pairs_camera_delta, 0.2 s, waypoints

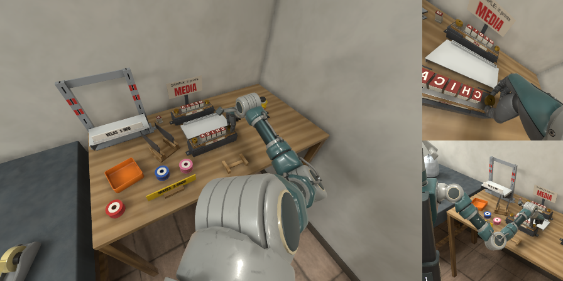R 93 -65 841, 0 70 72, -25 -70 67, 13, tips 15 28 124, 15 68 125, 6 44 66, -10 40 59, -22 40 53. Base. Head -72 47. Camera 1445, 0 -69 -73

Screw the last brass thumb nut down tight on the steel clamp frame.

position x=+0 y=-1 z=+0 rotation rx=+0.6 ry=-18.8 rz=-19.0 grip=-1 thumb thumb_x=+0 thumb_y=+1 thumb_z=+0 index index_x=+0 index_y=-1 index_z=+0 middle middle_x=+0 middle_y=+0 middle_z=+0 ring ring_x=+0 ring_y=+0 ring_z=+0 little little_x=+0 little_y=+0 little_z=+0 | base forward=+0 left=+0 turn_left=+0.0 | head pan=+0.1 tilt=+0.0
